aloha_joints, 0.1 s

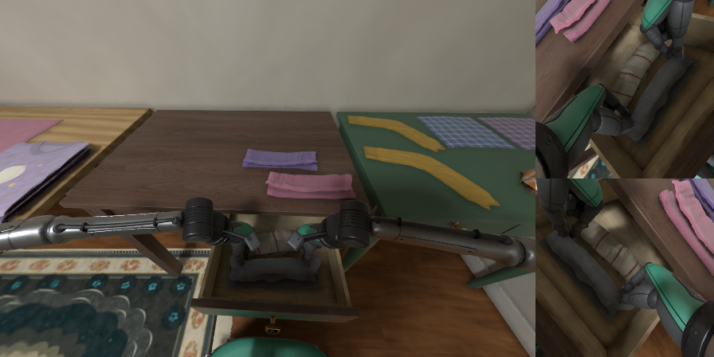R joints 77 54 -90 127 53 -67 60, 376 -83 700, -36 -1 -93, 87 36 -34, 0, tips 15 40 126, 16 56 127, 7 45 63, -11 43 56, -22 42 51. L joints 82 55 -96 129 53 -63 60, 372 85 702, -35 -1 -94, -86 38 33, 0, tips 17 -35 126, 17 -52 126, 6 -45 62, -10 -43 56, -22 -42 51. Torso joints 155. Base. Head 3 32. Camera 195 5 1195, 69 4 -72, 5 -100 -1
[1.425, 0.967, -1.669, 2.246, 0.933, -1.104, 1.046, 0.00, 0.017, -0.035, 0.126, 0.017, -0.052, 0.126, 0.006, -0.045, 0.062, -0.010, -0.043, 0.056, -0.022, -0.042, 0.051, 1.343, 0.937, -1.579, 2.225, 0.917, -1.178, 1.044, 0.00, 0.015, 0.040, 0.126, 0.016, 0.056, 0.127, 0.007, 0.045, 0.063, -0.011, 0.043, 0.056, -0.022, 0.042, 0.051, 0.155, 0.000, 0.000, 0.000, 0.052, 0.557]

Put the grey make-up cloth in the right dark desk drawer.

[1.408, 0.959, -1.678, 2.226, 0.886, -1.085, 1.050, 0.00, 0.017, -0.052, 0.120, 0.019, -0.037, 0.120, 0.006, -0.045, 0.062, -0.010, -0.043, 0.056, -0.021, -0.042, 0.051, 1.326, 0.934, -1.588, 2.207, 0.870, -1.152, 1.046, 0.00, 0.016, 0.059, 0.120, 0.019, 0.037, 0.121, 0.007, 0.045, 0.063, -0.011, 0.044, 0.055, -0.022, 0.041, 0.052, 0.155, 0.000, 0.000, 0.000, 0.052, 0.557]
